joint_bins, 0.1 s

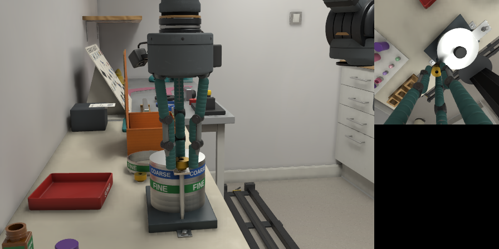R joints 26 -52 44 78 -18 68 -172, 598 129 122, 0 1 -100, -2 -100 -1, 26. Torso joints 750. Camera 663 745 325, -12 -97 -23, -99 12 -1

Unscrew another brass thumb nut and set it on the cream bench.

128 128 128 128 128 128 128 41 128
